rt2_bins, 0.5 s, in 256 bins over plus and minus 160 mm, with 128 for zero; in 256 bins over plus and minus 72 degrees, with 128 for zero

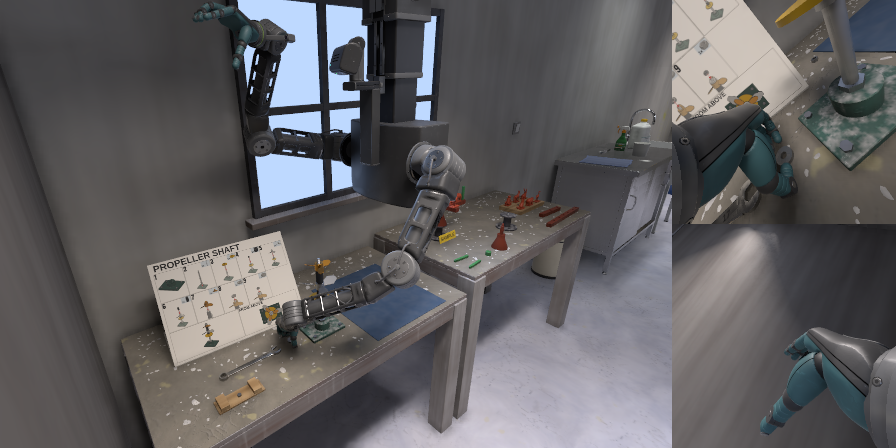R 567 4 936, 71 42 -57, 56 18 81, 96, tips 15 -12 123, 21 106 124, 4 106 125, -13 107 122. L 442 -40 -5, 0 -6 -100, 18 98 -6, 21, tips 16 -22 108, 17 -72 108, 6 -44 74, -10 -40 66. Base. Camera 919 897 851, -55 -75 -37, -80 60 -3

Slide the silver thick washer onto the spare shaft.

0 128 128 128 128 128 128 0 128 128 128 128 128 128 128 128 128 128 128 128 128 128 128 128 128 128 220 127 124 126 128 132 128 128 128 128 128 128 128 128 128 128
